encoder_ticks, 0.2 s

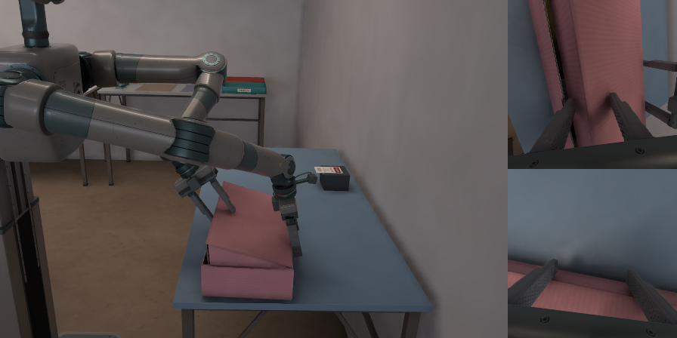R joints 81 9 -111 58 86 -53 -124, 785 -35 74, 24 11 -96, -2 -99 -12, 120. L joints 94 8 -127 121 39 -76 38, 557 5 136, 58 -3 -82, 81 -4 58, 61. Torso joints 819. Base. Camera 620 -1260 752, 2 94 -34, 100 -1 3
2973,2155,788,2712,3026,1450,636,120,3115,2137,598,3419,2496,1189,2480,61,819,0,0,2048

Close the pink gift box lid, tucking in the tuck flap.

2973,2156,787,2716,3026,1451,636,120,3103,2131,593,3415,2475,1173,2495,59,819,0,0,2048
